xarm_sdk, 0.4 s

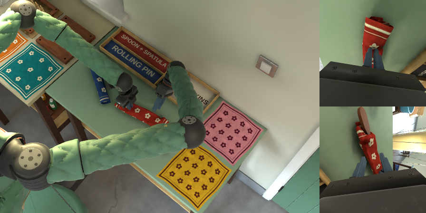R 668 -421 77, -69 15 -70, -69 14 71, 40. L 633 -290 45, -2 -10 -99, 98 -19 0, 6. Base. Camera -160 -813 1809, 43 19 -88, 42 -91 0
right.set_servo_cartesian([667.5, -420.6, 77.2, 134.8, 0.3, -101.6])
right.set_gripper_position(310)
left.set_servo_cartesian([632.6, -289.7, 45.3, 179.8, 5.9, 78.8])
left.set_gripper_position(47)
base.move(0.0, 0.0, 0.0)

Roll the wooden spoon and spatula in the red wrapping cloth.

right.set_servo_cartesian([667.6, -420.6, 77.0, 134.8, 0.3, -101.6])
left.set_servo_cartesian([632.6, -289.2, 40.8, 179.8, 5.9, 78.8])
left.set_gripper_position(62)
